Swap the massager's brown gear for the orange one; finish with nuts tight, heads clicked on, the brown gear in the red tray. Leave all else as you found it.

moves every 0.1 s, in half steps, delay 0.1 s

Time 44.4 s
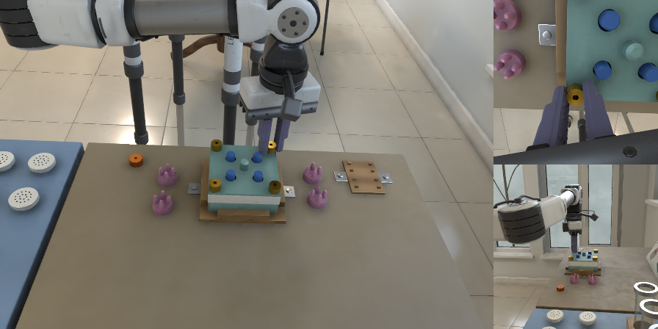C544 R521609372500600500408500460016e433563386

R499500498500412500508
R499500498500450500500
R500500500500478500500
hold
hold
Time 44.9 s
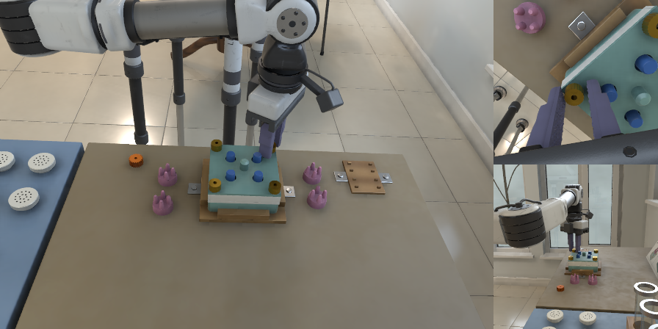C544 R521609372500600500452500412024e433565385

hold
hold
hold
R500500500500550500500
R500500500500600500500
R500500500500622500500e496494501
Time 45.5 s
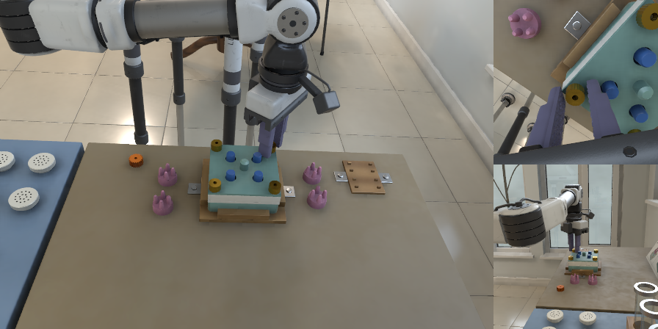C544 R521609372500600500434500425024e433565386

R500500500500624500500
R502500499501624502500
R500500500501624502500
R500500500500624500500
R500500500500624500500e498494501
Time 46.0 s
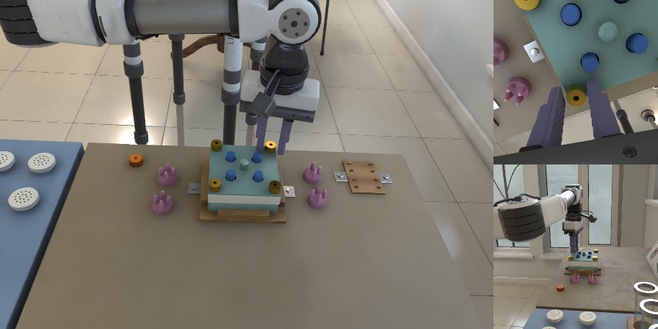C544 R521609372499600500403499526024e433562386

R500500500500624500500
R500500500500624500500
R500498500500624500500
R500500500503624500500
R500500500503624500500
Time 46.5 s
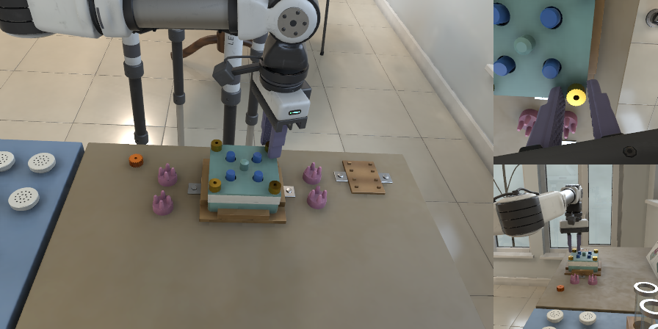C544 R521609372500600500480500598024e432558386

R500500500500624500500e497488503
R501500502498624501500
R500500500501624502500
R500500500501624502500
R500500500501624502500
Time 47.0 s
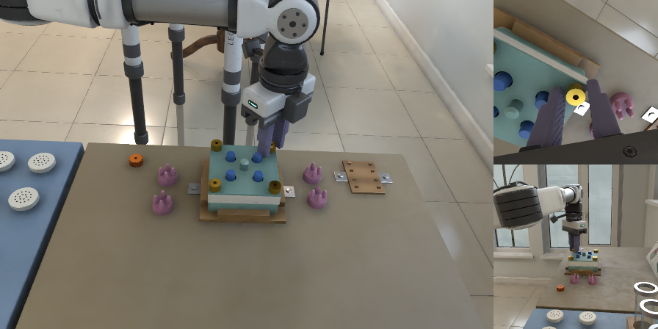C544 R521609372500600500579500561024e432554387

R501500502500624500500e498482504
R502498499500624500500
R500500500501624502500
R500500500501624502500
R500500500500624500500
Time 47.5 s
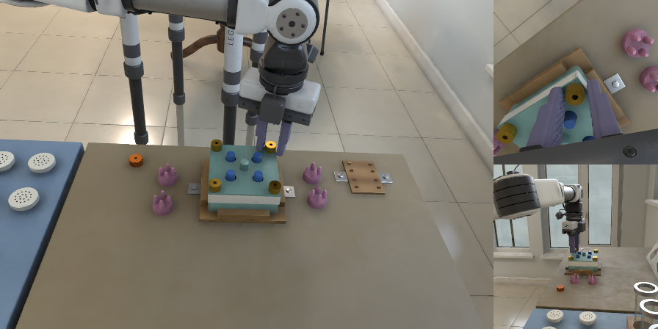C544 R521609372500600500594500467024e432548388

R500500500500618500487e500478506
R500500500500588500500
R500500500501550502500
R500500500501522502500
hold
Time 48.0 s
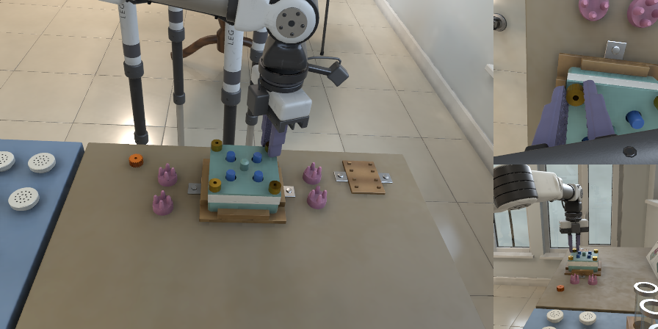C544 R521609372500600500535500406017e433543389

hold
hold
hold
R500500500499450498500
R499500498499400498500
R499500498499376498500
